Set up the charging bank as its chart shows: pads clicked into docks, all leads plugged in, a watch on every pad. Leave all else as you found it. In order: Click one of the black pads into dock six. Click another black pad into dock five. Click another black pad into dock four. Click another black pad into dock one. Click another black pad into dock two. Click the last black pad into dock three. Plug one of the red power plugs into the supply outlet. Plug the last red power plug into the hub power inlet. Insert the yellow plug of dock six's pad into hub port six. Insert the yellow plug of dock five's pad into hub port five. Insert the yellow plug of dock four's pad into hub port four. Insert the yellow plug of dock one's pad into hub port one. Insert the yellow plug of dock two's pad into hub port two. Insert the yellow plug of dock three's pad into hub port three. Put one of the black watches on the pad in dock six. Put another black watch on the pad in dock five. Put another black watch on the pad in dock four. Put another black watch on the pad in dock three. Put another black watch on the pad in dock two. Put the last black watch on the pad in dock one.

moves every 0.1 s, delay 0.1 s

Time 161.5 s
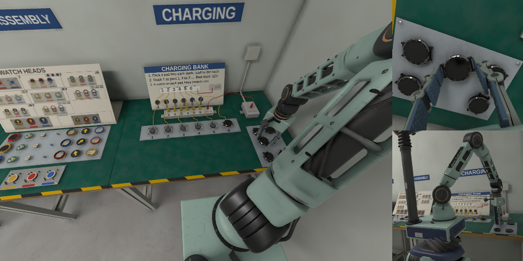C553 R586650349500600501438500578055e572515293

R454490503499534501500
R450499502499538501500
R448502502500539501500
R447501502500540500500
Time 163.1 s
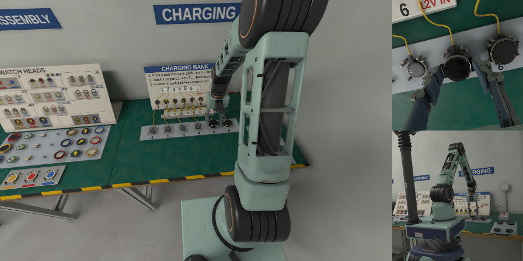C553 R525649377500600499599500511055e531517314

R500500500
hold
R500501500
R500505500
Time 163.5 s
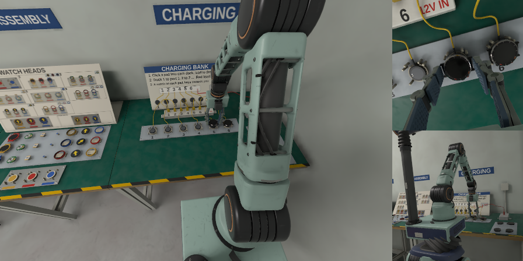C553 R525649377500600500599500510055e530518315

R501510500
R501511500
R500509500
R500505501
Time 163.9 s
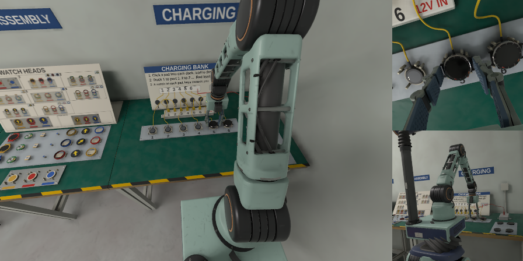C553 R525653377500600500599500510055e530519317

hold
hold
R500500501
hold
hold
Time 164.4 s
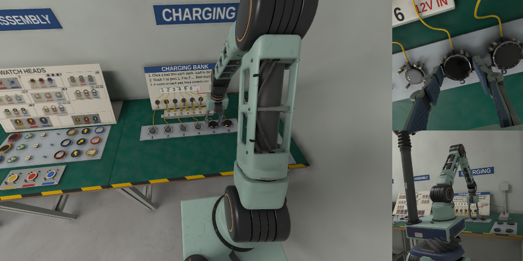C553 R525653377500600499599500511055e530519317

hold
R500500500
hold
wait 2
R500500500500500500512
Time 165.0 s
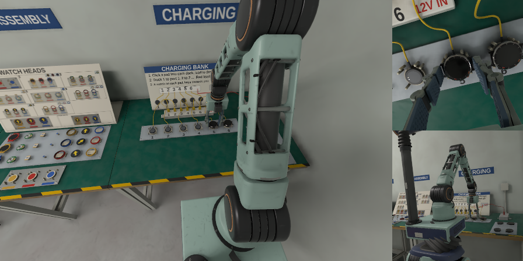C553 R525653377500600500599500511055e530519317

hold
hold
hold
hold
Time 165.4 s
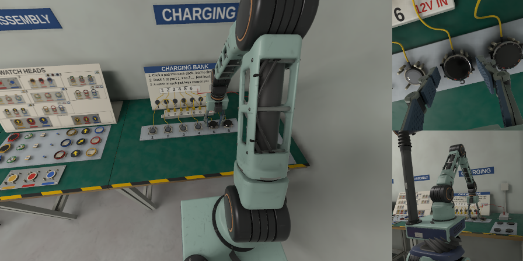C553 R525653377500600500599500511068e530519317

hold
R500489499
R501479496500499500506
R506479484500494500500
R513486470500489500500
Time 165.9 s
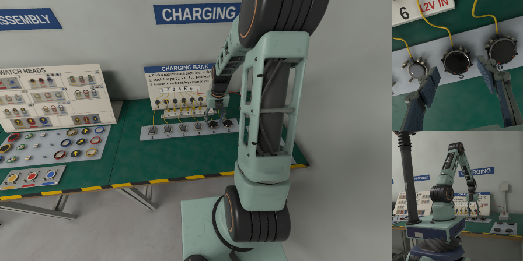C553 R525647376500600500599500512072e530517314

R519495461500486500500
R523503459500483500500
R530507462499482500500
R537505467499482500500
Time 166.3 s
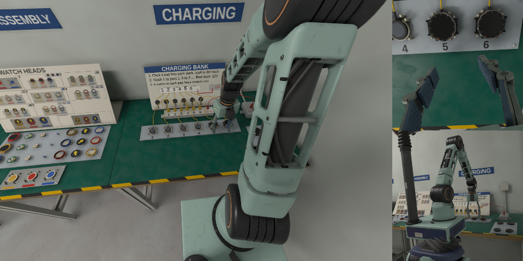C553 R535646359500600501594500535074e535510303

R541503474499482500500
R546502478499481499500
R547501483499482499500
R549500485500482499500
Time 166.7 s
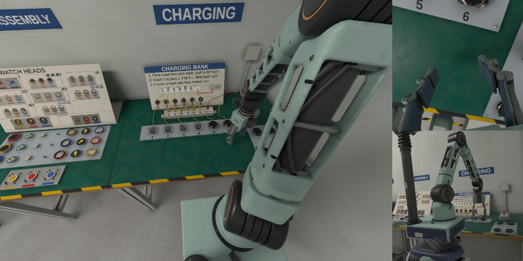C553 R553647348500600500580500560074e543507296

R549500486500483499500
R550500485500483499500
R549500486499483500500
R548500486499483499500
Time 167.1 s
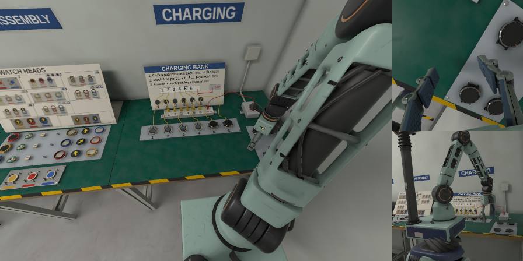C553 R574647342499600500562500578074e552508292

R549501485500482499500
R548501485500483499500
R547500486500484499500
R543500488500484499500
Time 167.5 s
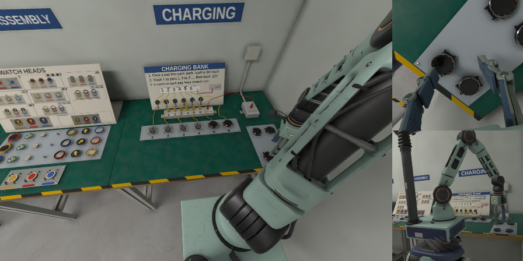C553 R596647335499600500540500592074e563510289

R534500490500488499500
R524501492500492499500
R512500497500496499500
hold
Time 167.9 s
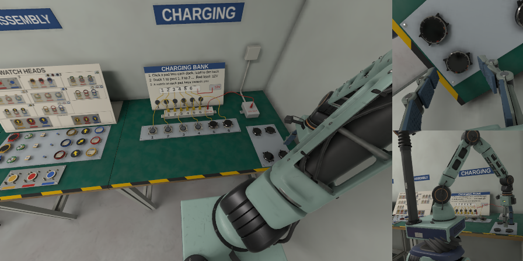C553 R609648331500600500524500597074e571512286

hold
hold
R499509500500500500494
R499517500
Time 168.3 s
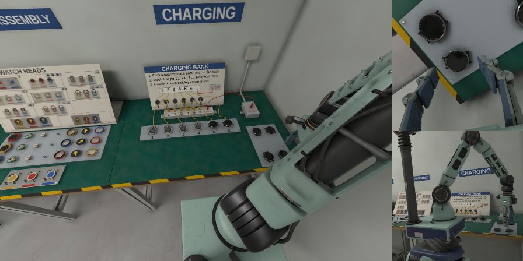C553 R609648332500600500524500597074e571513286

R499518500
R500515500
R500512499
R500510499
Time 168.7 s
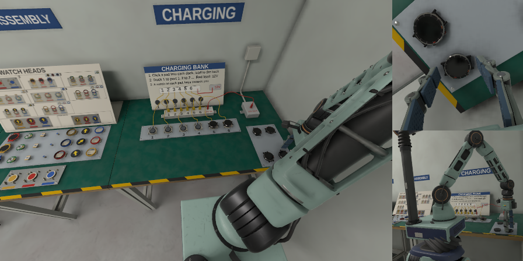C553 R609655331500600500524500597068e574516290

R500505500
hold
hold
hold
R500500500500500500460
